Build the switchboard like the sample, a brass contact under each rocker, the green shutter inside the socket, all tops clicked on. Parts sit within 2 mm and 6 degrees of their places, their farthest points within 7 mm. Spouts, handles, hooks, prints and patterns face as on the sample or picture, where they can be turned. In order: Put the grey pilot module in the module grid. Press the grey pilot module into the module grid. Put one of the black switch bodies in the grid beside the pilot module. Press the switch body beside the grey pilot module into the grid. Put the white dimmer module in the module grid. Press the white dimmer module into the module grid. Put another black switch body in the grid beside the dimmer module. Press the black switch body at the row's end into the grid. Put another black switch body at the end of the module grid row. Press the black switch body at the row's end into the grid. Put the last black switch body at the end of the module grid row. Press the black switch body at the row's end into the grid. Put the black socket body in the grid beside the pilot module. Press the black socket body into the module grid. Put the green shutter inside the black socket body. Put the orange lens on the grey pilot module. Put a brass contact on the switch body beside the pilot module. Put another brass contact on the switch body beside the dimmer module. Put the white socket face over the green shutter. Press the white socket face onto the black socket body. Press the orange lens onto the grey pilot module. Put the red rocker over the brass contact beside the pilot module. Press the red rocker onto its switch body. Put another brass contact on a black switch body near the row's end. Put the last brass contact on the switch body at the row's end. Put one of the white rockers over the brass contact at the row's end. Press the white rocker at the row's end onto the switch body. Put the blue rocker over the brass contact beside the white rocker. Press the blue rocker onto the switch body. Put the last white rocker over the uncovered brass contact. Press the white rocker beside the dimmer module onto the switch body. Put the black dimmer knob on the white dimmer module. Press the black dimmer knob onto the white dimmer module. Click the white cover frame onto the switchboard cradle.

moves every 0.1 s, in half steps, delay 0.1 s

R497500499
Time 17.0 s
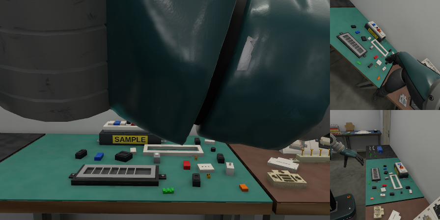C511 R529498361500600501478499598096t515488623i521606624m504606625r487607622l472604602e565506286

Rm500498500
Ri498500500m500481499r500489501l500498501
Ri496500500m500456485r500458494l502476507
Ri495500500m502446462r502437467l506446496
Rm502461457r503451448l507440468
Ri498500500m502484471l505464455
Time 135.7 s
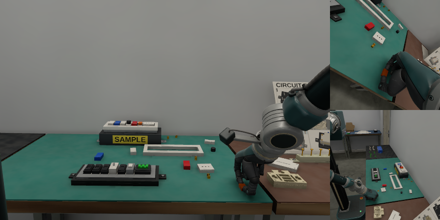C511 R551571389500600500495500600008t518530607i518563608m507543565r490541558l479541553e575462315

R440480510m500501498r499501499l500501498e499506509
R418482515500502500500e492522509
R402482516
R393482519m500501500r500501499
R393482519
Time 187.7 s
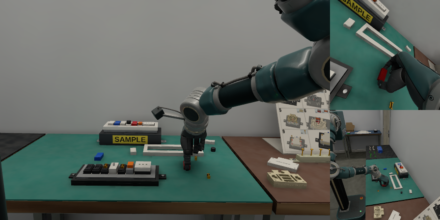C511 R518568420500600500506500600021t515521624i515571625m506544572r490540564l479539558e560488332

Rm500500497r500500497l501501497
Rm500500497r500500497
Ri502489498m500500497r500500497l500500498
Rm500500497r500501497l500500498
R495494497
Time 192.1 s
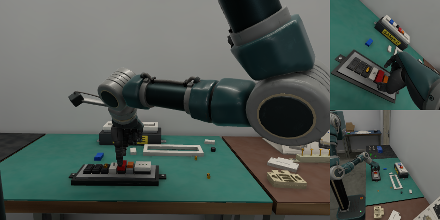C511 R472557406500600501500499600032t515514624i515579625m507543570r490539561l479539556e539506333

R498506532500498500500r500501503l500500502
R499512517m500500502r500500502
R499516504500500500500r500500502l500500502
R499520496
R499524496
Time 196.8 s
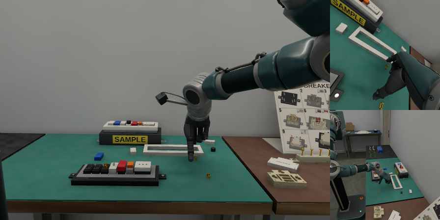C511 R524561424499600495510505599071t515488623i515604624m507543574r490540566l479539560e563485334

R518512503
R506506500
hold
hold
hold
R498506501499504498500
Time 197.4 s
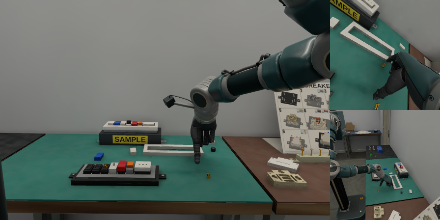C511 R527563425499600494511506599071t515488623i515604624m507543574r490540566l479539560e563485335

R498512501499506498500
R496516501500504500500
R497516499
R497514499
R499512498
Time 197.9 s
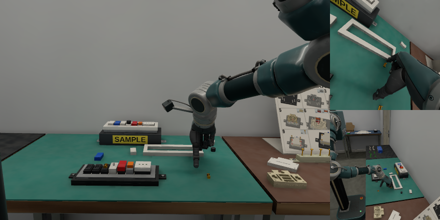C511 R527567425499600494514506599071t515488623i515604624m507543574r490540566l479539560e561488335

R497508499
hold
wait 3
R499500498
R499502498
hold
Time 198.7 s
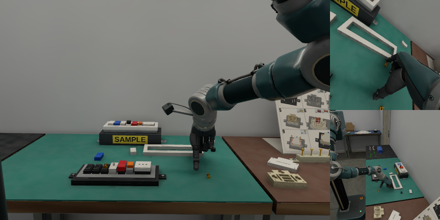C511 R527568425499600494514506599071t515488623i515604624m507543574r490540566l479539560e560488335

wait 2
Ri500502499
R497502499500502500500
R497504499
R499506496i500503499
R499504496500500500500i501504499
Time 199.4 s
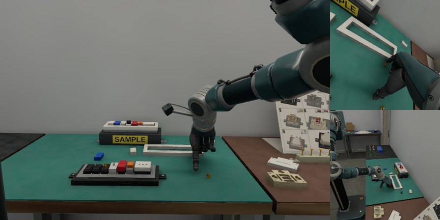C511 R526569425499600495514506599071t515488623i515604624m507543574r490540566l479539560e560489335

hold
Ri501503499
hold
R499500498
R499496498e508490506
R499494496
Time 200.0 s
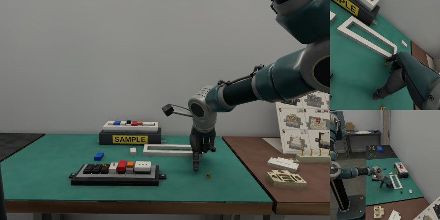C511 R526569425499600495514505599072t515488623i516607623m507543574r490540566l479539560e560488335

R497494492i500501500
R496496487i500499500
R496498482i500498501
R497498480
R496498482
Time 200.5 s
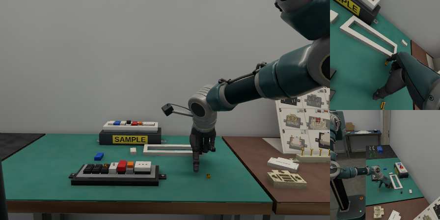C511 R526568422499600494514506599072t515488623i516606623m507543574r490540566l479539560e561487333

R496498487
hold
hold
R498500494
R498500488
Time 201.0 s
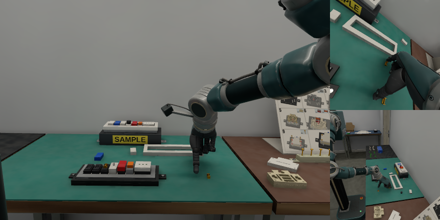C511 R526568420499600494514506599072t515488623i516606624m507543574r490540566l479539560e562487332

R500500481
R501498478
R500498481
R499498485
R498496494
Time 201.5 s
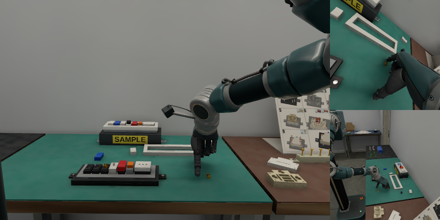C511 R526568415499600494514506599072t515488623i516606624m507543574r490540566l479539560e563485329

R499492503
R499484503
R498480501t500508502i499497501
R498484501t500513502i499492502
R499492503t500515500i500489502
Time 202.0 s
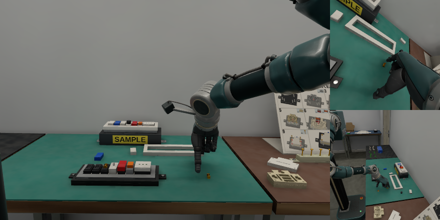C511 R526565416499600494514506599062t515495625i515602625m507543574r490540566l479539560e564484329

R499498504502498499500t500511496i500488500
R499500504t500509490i500490494
R500502506502498499500t501511484i500490489
R501502508502498499500t501509486i501489483
R501504510502498499500t500511492i501489488
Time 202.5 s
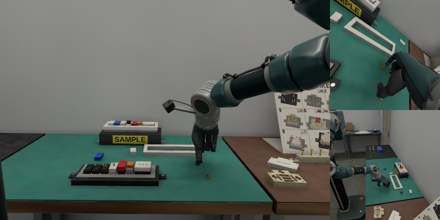C511 R527565418500600496513504599032t517515609i516581614m507543574r490540566l479539560e564484330

R501504510t500511497i501490494
R501504508502498499500t500505499i501491499
R501504508i501495500
R501504508502498499500i500497500
R501504508t500501500
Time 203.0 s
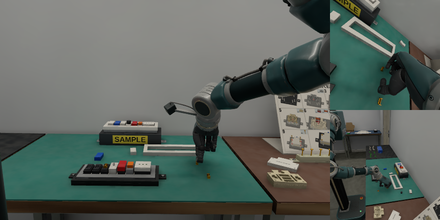C511 R528566421500600497511503599018t516523606i517569608m507543574r490540566l479539560e563485332

R501506508503500501500t501503500i500499500
R501506508504500501500t500501500i500498499
R501504508504498499500t501503499i501495498m500500498r500500498l500500498
R500504506t500500499i500499500m499500500r500500499l500499500
R500504506502498499500t500503500i500499500m500500499l500500499
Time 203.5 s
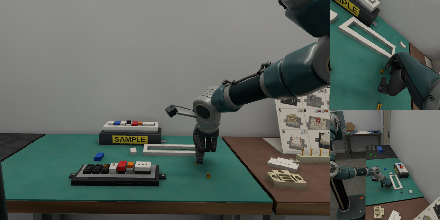C511 R528568424500600499510501599013t517526606i518565607m506543573r490540565l479539559e562487333

R499502504t500501501i500503501m500500501r500500501l500500501
R499502503
hold
R499500498502500499500
hold
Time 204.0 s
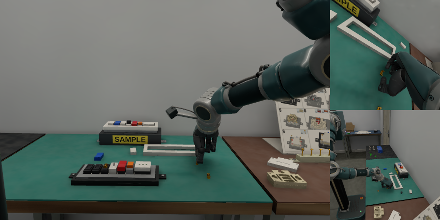C511 R529569425500600500509500600014t517527607i518568608m506543574r490540566l479539560e561487333

hold
hold
R497506503500508500500
R496514508500516500500
R496516506500512500500
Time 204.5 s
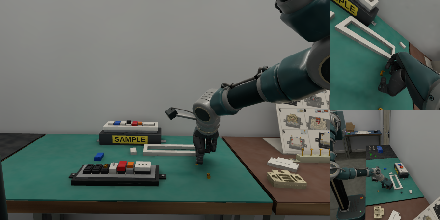C511 R528571426500600500515500599014t517527607i518568608m506543574r490540566l479539560e559490333

R496516501
R497514499
R499512498
R499508498
Ri499500501
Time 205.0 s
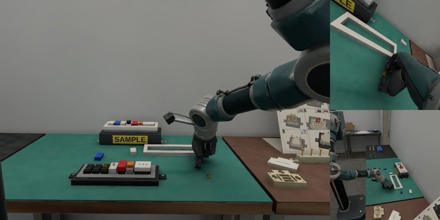C511 R528573427500600500517500599013t517527606i518568607m506543574r490540566l479539560e557492333

Rt500499500
hold
R499504496
R498500494
R498494494
Ri499501501
hold
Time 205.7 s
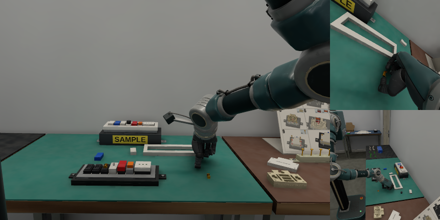C511 R528573426500600500517500599014t517526606i517568608m506543574r490540566l479539560e558492333

Rt500503500i500497500
Rt501505500i501494499
R497498499
Rt500503500i501495500
Ri501495500
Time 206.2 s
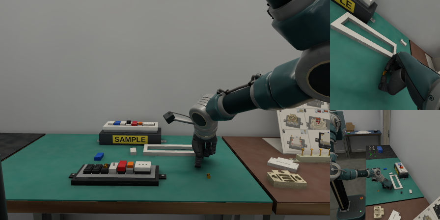C511 R528573426500600500517500599007t518531606i518562608m506543574r490540566l479539560e558492333

Rt500502500i501495500
Rt500503500i500495500
Rt500500499i500499499
Rt500502498i500497498m500500497r500500498l500500498
Rr500500497l501500497
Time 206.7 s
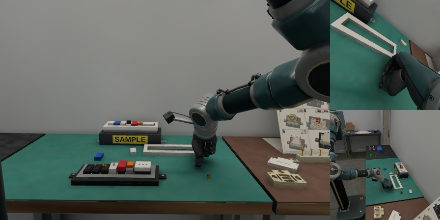C511 R528573426500600500517500599004t517531606i518558608m506543573r490540566l479539559e558492333

Rt501504499i501496499m500500497r500500497
Ri501496498m500500497r500500497l501501497
Rt500503499m500500497r500500497
Rm500500497r500500497l500500498
Rm500500497r500500497l500500498
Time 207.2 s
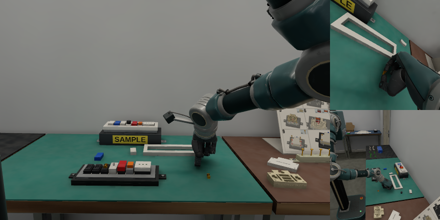C511 R528573426500600500517500599003t518533606i519559608m506543568r490540561l479540555e558492333

R497498497
R492490496m500501498r500501498
R485480494500498500500m500501498l500501499
R469474489
R450474483500496500500i501495498r499502499l500501499e501498497
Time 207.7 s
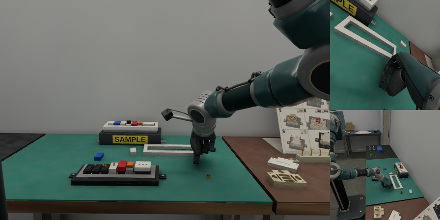C511 R525569425500600500516500599004t518533606i519559608m506544565r490541558l479541553e558491332

R430474475500494500500
R417474473500494500500
R410474469500494500500
R407474468500494500500
R407476468500494500500
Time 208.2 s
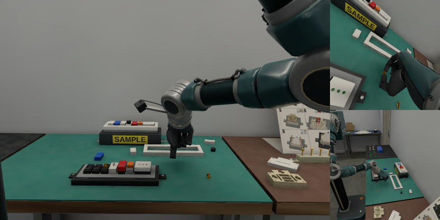C511 R503563418500600500511500599003t518533606i519559608m506544565r490542557l478541552e553496331

R408480470500496500500e465530503
R407486468500494500500
R408490470500494500500
R405492469500494500500
R405494469500494500500
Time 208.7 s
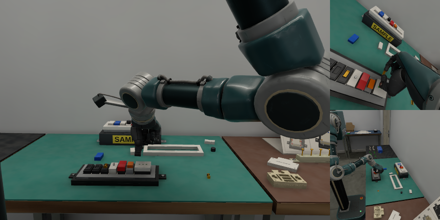C511 R479559410500600500506500600003t518533606i519559608m506544565r490542557l478541552e541506331

R409500467500494500500
R416506471500494500500e448526503
R431512477e457520504
R447518482500496500500
R464518487500496500500
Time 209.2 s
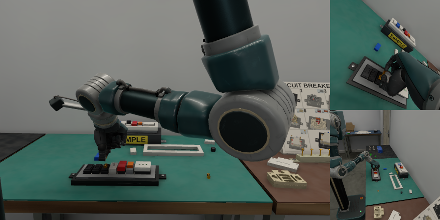C511 R458561404500600500501500600003t518533606i519559608m506544565r490542557l478541552e527513331

R478514492500496500500
R490508495
R497502497
hold
hold
R497506499
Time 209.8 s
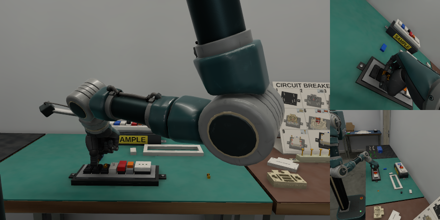C511 R456563403500600500499500600003t518533606i519559608m506544565r490542557l478541552e525513331

R497510499
R497510499
R499508498
R499506498
R499504498
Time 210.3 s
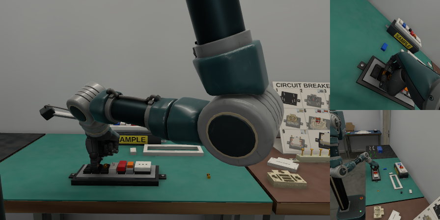C511 R456566403500600500499500600003t518533606i519559608m506544565r490542557l478541552e525514331

hold
hold
Rt500501499i500497498
R497500499t499500500i500499500
Rt500499500i500501500
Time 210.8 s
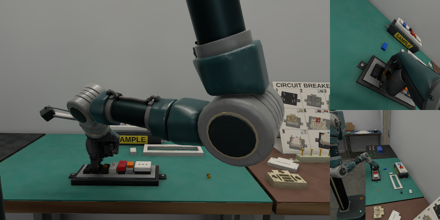C511 R456566403500600500499500600004t518533607i519559608m506544565r490542557l478541552e525514331

R499498498t500498500i500502500
R499496498t500497501i500503500
R497494499t500496501i500503500
R497486497t500496500i499506500m500499504r500499502l500499502
R498480494t500498499m500500506r500499504l500499504
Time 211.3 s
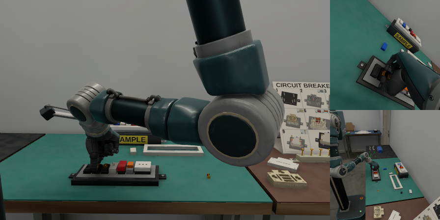C511 R456564403500600500499500600011t518528607i518564608m506544566r490542558l478541553e525514331

R499480492i499503499m500500506l500499503
R499484492m500500505
R498490494r500500502l500500502
Rm500500502
Rr500500502
